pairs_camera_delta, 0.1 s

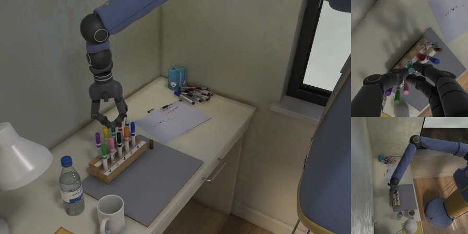R -226 20 1295, 5 80 59, 99 -12 9, 0, tips 0 -12 175, 15 15 178, -15 3 174. Base. Camera 922, 3 -83 -56

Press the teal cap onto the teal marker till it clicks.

position x=+1 y=-10 z=-7 rotation rx=-0.1 ry=-0.1 rz=+0.1 thumb thumb_x=+0 thumb_y=+9 thumb_z=-4 index index_x=+0 index_y=-16 index_z=-6 middle middle_x=+0 middle_y=-1 middle_z=-1 | base forward=+0 left=+0 turn_left=+0.0
